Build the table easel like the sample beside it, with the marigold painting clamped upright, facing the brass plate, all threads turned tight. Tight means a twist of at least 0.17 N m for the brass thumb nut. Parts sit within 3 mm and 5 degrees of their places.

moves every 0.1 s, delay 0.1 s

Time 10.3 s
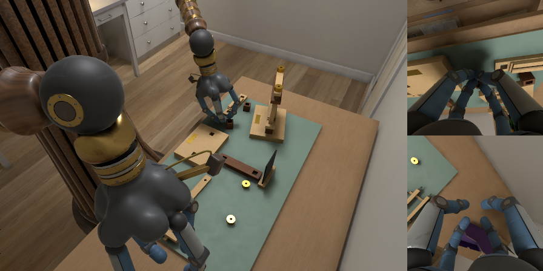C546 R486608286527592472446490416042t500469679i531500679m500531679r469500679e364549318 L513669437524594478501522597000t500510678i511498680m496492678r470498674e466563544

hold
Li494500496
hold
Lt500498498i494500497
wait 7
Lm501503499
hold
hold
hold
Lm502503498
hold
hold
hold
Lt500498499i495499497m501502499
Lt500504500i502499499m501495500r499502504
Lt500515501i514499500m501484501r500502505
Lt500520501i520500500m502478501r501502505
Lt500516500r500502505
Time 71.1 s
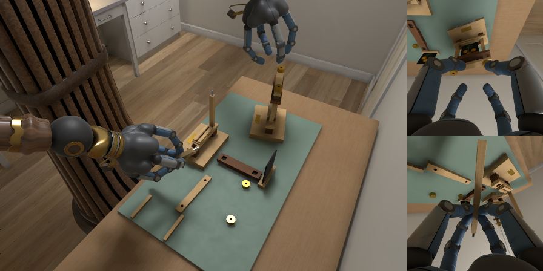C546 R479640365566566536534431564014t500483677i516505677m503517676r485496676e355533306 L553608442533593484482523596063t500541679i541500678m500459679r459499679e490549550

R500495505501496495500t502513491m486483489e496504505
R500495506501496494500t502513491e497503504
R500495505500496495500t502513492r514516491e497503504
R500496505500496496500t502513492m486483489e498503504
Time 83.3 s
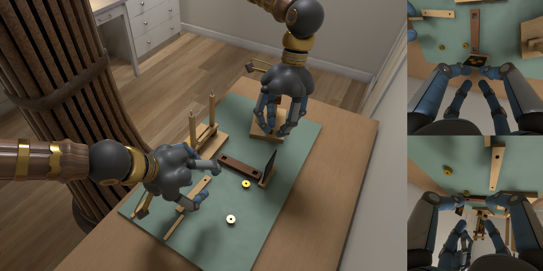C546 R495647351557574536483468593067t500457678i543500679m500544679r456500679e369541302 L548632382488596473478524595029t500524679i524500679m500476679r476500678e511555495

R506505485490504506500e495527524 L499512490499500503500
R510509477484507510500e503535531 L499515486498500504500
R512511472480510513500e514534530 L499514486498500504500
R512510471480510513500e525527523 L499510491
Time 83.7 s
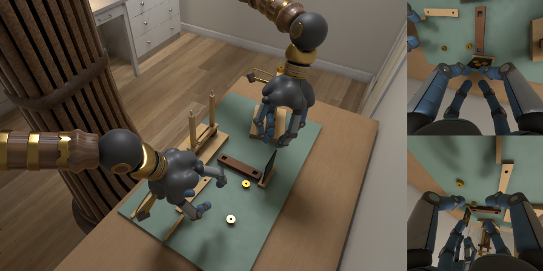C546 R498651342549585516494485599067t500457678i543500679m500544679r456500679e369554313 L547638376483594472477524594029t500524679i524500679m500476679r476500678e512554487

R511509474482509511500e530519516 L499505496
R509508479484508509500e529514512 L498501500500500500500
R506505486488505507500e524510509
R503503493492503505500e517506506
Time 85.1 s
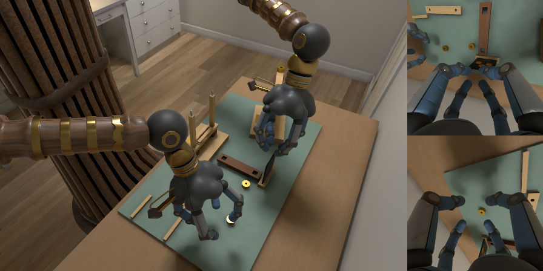C546 R504656328533593483508515598067t500457678i543500679m500544679r456500679e382561320 L547640374482594472477524594029t500524679i524500679m500476679r476500678e512554485

L500504501
L500510501
L500516501
L500519501
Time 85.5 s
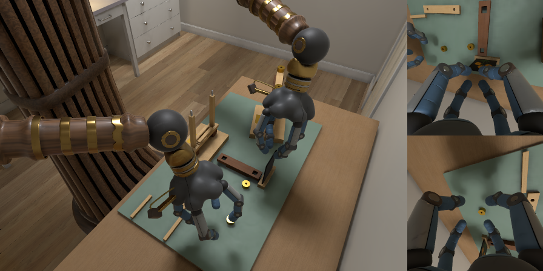C546 R504656328533593483508515598067t500457678i543500679m500544679r456500679e382561320 L547645374481594472477524594029t500524679i524500679m500476679r476500678e511554483

L500519501
L500515502
L500512502
L499509501
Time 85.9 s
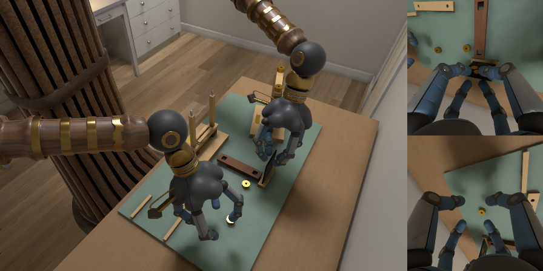C546 R504656328533593483508515598067t500457678i543500679m500544679r456500679e382561320 L547652374481594472477524594029t500524679i524500679m500476679r476500678e510555480

L499506502
L499503502
hold
hold
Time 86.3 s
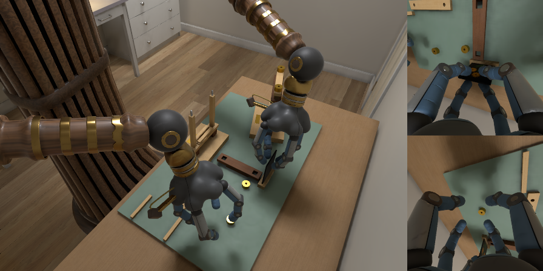C546 R504656328533593483508515599067t500457678i543500679m500544679r456500679e382561320 L547654374481594472477524594029t500524679i524500679m500476679r476500678e509555479

Lt500497500i498500500m500502500r502500500
Lt500495500i496500500m500504500r504500500
Lt500495500i496500500
Lt500495500i495500500m500505500r505500500
Lt500495500i495500500m500505500r505500500
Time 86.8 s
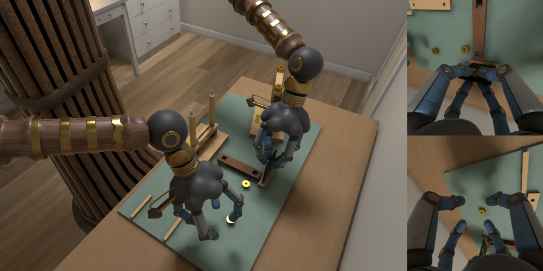C546 R504656328533593483508515599067t500457678i543500679m500544679r456500679e382561320 L547654374482594472477524594020t500519679i521500679m500480679r479500679e509555479

Lt500495500i495500500m500505500
Lt500494500i495500500m500505500r505500500
Lt500494500i495500500m500505500r505500500
Lt500498500i495500500m500505500r505500500
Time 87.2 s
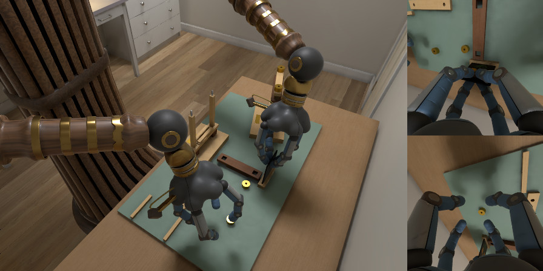C546 R504656328533593483508515599067t500457678i543500679m500544679r456500679e382561320 L547654374482594472477524594009t500513680i515500679m499484679r484500679e509555479

Lt500500499i494500499m501500499r500500499
Li496500500m501500499
Lt500492497i493499496m501508496r508501496
Lt500487494i488499492m501516492r515501492
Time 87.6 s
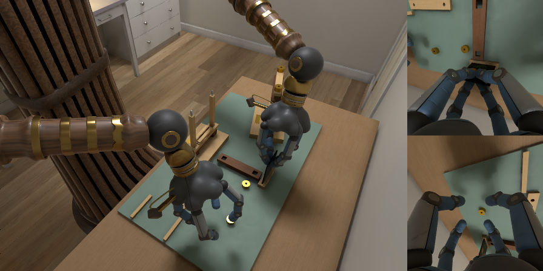C546 R504656328533593483508515599067t500457678i543500679m500544679r456500679e382561320 L547654374482594472477524594008t500513679i512501680m499485679r485499679e509555479

Lt500485492i483499488m501520489r520501489
hold
Lr518502490
Li484500490
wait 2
L500495502
L499489502
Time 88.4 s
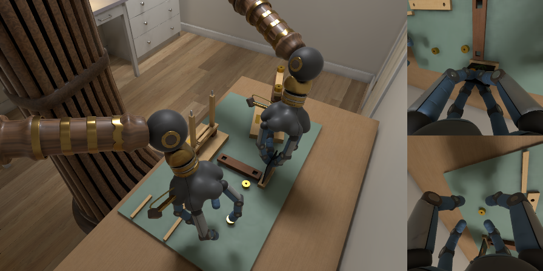C546 R504656328533593483508515599067t500457678i543500679m500544679r456500679e382561320 L547654374482594472477524594003t500510679i511500678m498487679r487498678e509555479

L497482503e506497508
L492477506
L484474512m503518490r517504490
L474475518
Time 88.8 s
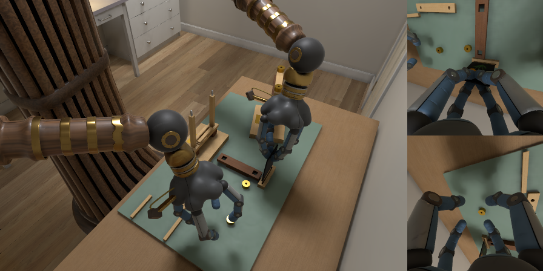C546 R504656328533593483508515599067t500457678i543500679m500544679r456500679e382561319 L545646375482594471477524594003t500510679i511500678m498487679r487498678e509556488

R499499502 L467476524500500501500
L461477527e481517534
L458478528e479516533
L458478529501500501500e476515530
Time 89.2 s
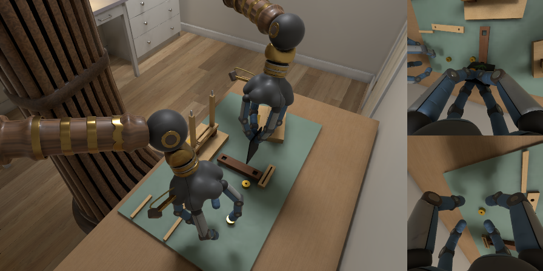C546 R504656328533593483508515599067t500457678i543500679m500544679r456500679e382561319 L530635385482594471476525594003t500511679i511500678m498488679r487499678e500565504

L459478529501499502500e474515527
L459478528e474513525
L459479528e475511523
L461481527e478508522
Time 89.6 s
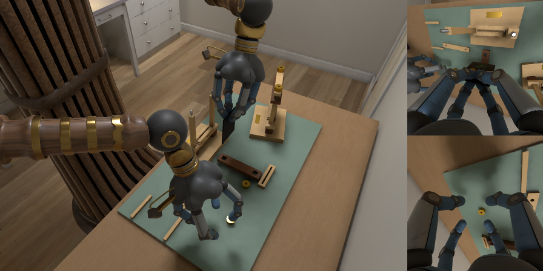C546 R504656328533593483508515599067t500457678i543500679m500544679r456500679e382561320 L512625397482594470475525594003t500511679i511500678m498488679r487499678e486571516

L466487524
L473495520
L481505514501500502500
L489514509i484499490m504517489r517505490
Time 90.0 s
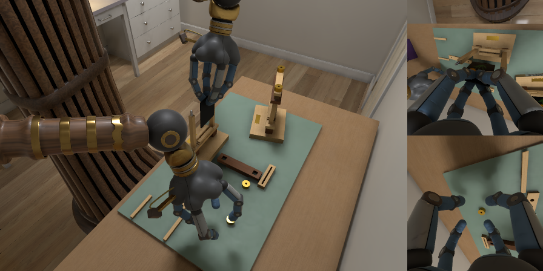C546 R504656328533593483508515598067t500457678i543500679m500544679r456500679e382561320 L499621405482594470475525594003t500511679i511500678m498488679r487499678e479573525

L495520505501500501500
L498523502
L499521501
L499516502
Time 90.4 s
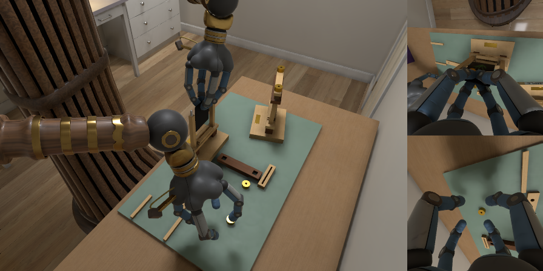C546 R504656328533593483508515599067t500457678i543500679m500544679r456500679e382561320 L497630407481594471474523594003t500511679i511500678m498488678r487499678e477574526

L499510502
L499506502
L499502501
hold
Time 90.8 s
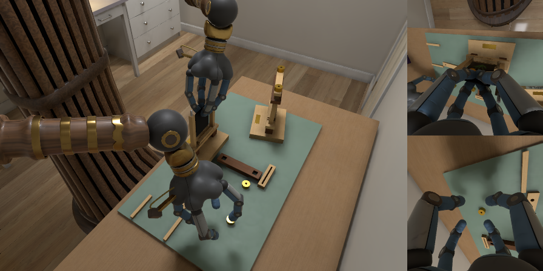C546 R504656328533593483508515598067t500457678i543500679m500544679r456500679e382561320 L497635407481594471474523594003t500511679i511500678m498488678r487499678e477574526

hold
L499500501
L499501501500500499500t499487492m504517490r517506490
L500501501
L500501501500500499500
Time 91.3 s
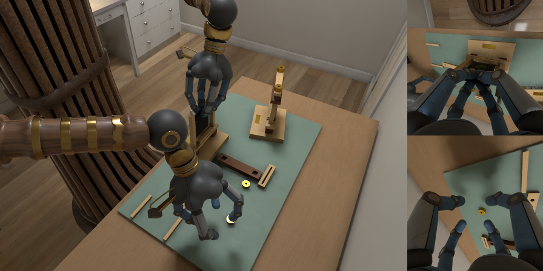C546 R504656328533593483508515598067t500457678i543500679m500544679r456500679e382561320 L497635407481594471474523594003t500511679i511501678m498488678r487499678e477574526

L500502501500501498500
L500503501
L500504502
L499506502
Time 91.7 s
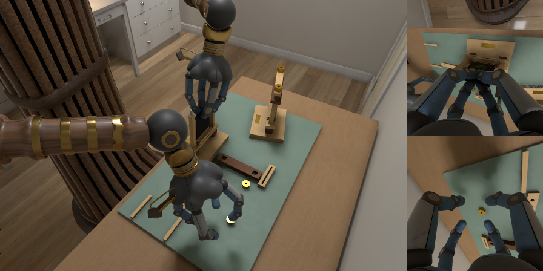C546 R504656328533593483508515598067t500457678i543500679m500544679r456500679e382561320 L497636407483594472476524594003t500511679i511501678m498488678r487499678e477573526

L499507501
L500506501
L500504501
L499502501t499486492m505517490r516507490
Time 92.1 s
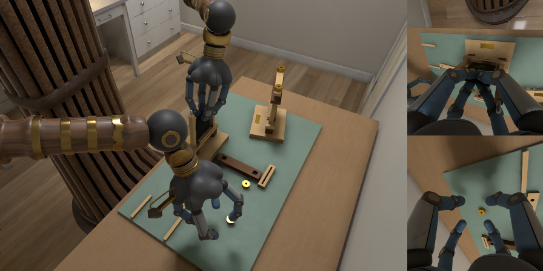C546 R504656328533593483508515598067t500457678i543500679m500544679r456500679e382561320 L497639407483594472475524594003t500511679i511501678m498488678r487499678e477574526

L499501501
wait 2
Lt499490494i488499492m504513492r512504493
Lt500496498i496500498m501504498r504502498
Lt500501500i501500500m500499500r499500500
Lt500501500i501500500m500499500r499500500
Lt500502500i502500500m501499500r498501500
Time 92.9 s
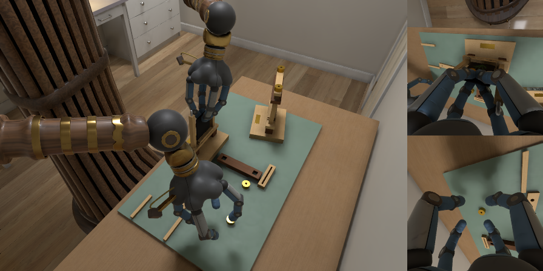C546 R504656328533593483508515598067t500457678i543500679m500544679r456500679e382561320 L497639407483594472475524594007t500512679i513501679m498486679r486498679e477574526

Lt500502499i502500499m501498499r498501499
Lt500507499i505500499m501495499r495501499
Lt500511499i511499500m501490499r490501500
Lt500509500i508499501m501492501
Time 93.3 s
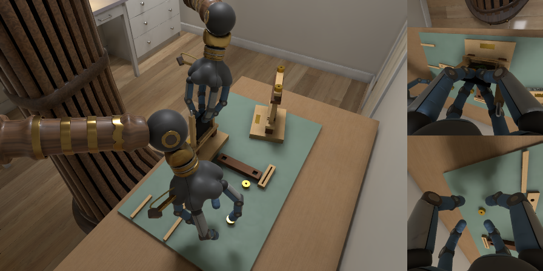C546 R504656328533593483508515598067t500457678i543500679m500544679r456500679e382561320 L497640407483594472475524594014t500517679i516501678m499483678r482499678e477574526

Lt500504500m501495501r496501501
Lm501499501r500500501
Lt500499500
hold
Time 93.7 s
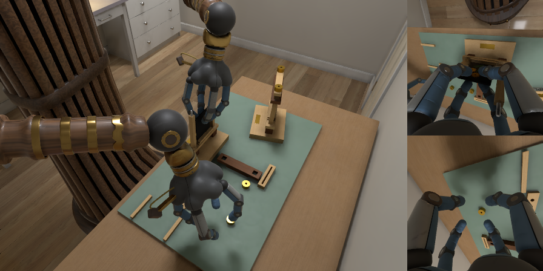C546 R504656328533593483508515598067t500457678i543500679m500544679r456500679e382561320 L497640407483594472475524594027t500524679i523500679m500477679r476500679e477574526

Lr501500500
hold
hold
hold
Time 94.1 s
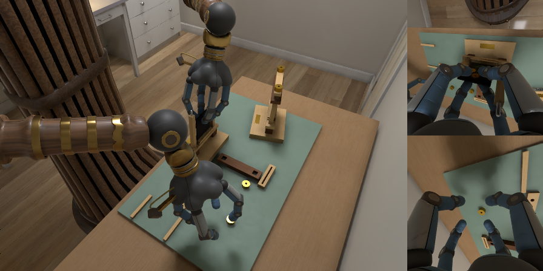C546 R504656328533593483508515598067t500457678i543500679m500544679r456500679e382561320 L497640407483594472475524594026t500523679i523500679m500477679r477500679e477574526

R500499502 L499499502
R502499505501503501500t500501499i497500499m500497499r503500499 L499496502
R504500511502507501500t500507498i490500497m500490497r511500497 L499491501
R509500520503513501500t500501500i497500499m500497499r503500499 L500484501
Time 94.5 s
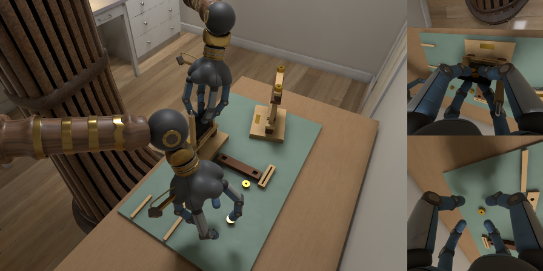C546 R504656329532593483512514598065t500458678i542500678m500542678r457500678e384563322 L497639407483594472475524594026t500523679i523500679m500477679r477500679e477573526

R514500528505518502500t500506498i491500497m500491497r510500497 L500478501
R516500533506521503500t500497502i505500502m500504502r495500502 L499472502500500498500e502500498
R516501535506523503500 L500467501500499497500
R516501535506524503500 L505463502500498495500
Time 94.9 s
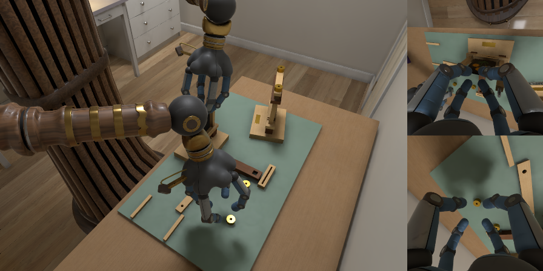C546 R510657341523596483538507592057t500461678i537500677m500537677r463500677e394572337 L497628407485595472476524594026t500523679i523500679m500477679r477500679e478573526

R516501534506523503500 L512463504501498492500
R515501535506523503500r499500500 L524473506501498491500
R514502534505522503500e531503520 L536484507501498491500
R513502534506522502500e530499512 L544491510502498491500
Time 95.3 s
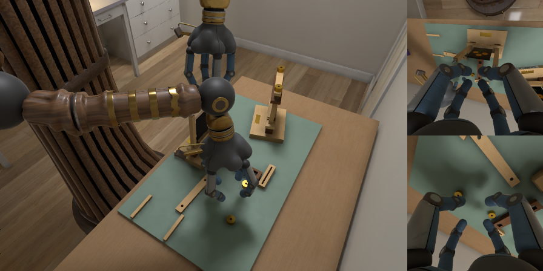C546 R517657357512598486569502573063t500458679i542500679m500541679r458500679e407577351 L506615409497596473476526593026t500523678i523500679m500477679r477500679e484570527

R512502534506523502500e528498512 L548494510501497491500
R510502535506523502500e526498513 L549494511501497491500
R508502536507523502500e523497512 L548493511501498490500
R506502532506521502500 L548494511501498490500
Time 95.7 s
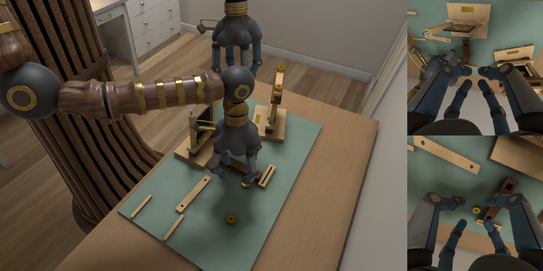C546 R522659372504600492590500544063t500458679i542500679m500541679r458500679e418576356 L528612414510596475476526593026t500523678i523500679m500477679r477500679e491566529

R504502528505517502500 L548494511501497490500
R502501520504512501500 L547494510501497490500
R501500511503508500500 L544494509501498491500
R500500504 L538494508501498492500
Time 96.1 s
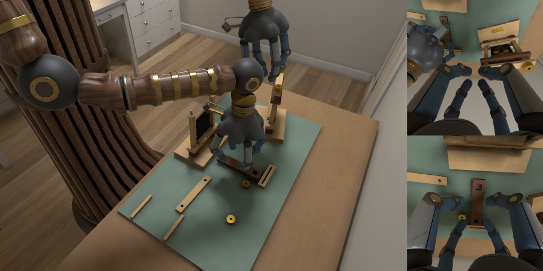C546 R523660383500600498598501522063t500458679i542500679m500541679r458500679e423575360 L550610419524594478476528593026t500523678i523500679m500477679r477500679e497561531

R499499501 L529495506500498493500
L520496504500498495500
L511498502500499497500
L504499501
